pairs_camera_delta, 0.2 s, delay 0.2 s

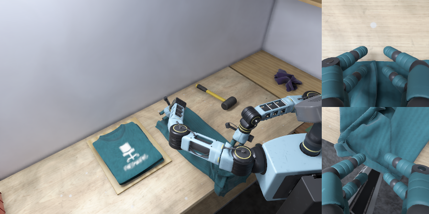R 371 215 1231, -17 79 59, 57 -41 71, 27, tips 19 -22 131, 19 22 131, -19 21 131, -19 -21 131. L 35 48 1556, -29 27 92, 82 -42 38, 23, tips 19 20 131, 19 -20 131, -19 -20 131, -19 20 131. Base. Camera 2049, -5 -71 -71

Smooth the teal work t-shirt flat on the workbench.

R: position x=+0 y=+0 z=+0 grip=-1 thumb thumb_x=+0 thumb_y=+0 thumb_z=+0 index index_x=+0 index_y=+0 index_z=+0 middle middle_x=+0 middle_y=+0 middle_z=+0 ring ring_x=+0 ring_y=+0 ring_z=+0 | L: position x=+9 y=-12 z=-5 grip=+2 thumb thumb_x=+0 thumb_y=+1 thumb_z=+0 index index_x=+0 index_y=-1 index_z=+0 middle middle_x=+0 middle_y=-1 middle_z=+0 ring ring_x=+0 ring_y=+1 ring_z=+0 | base forward=+0 left=+0 turn_left=+0.0
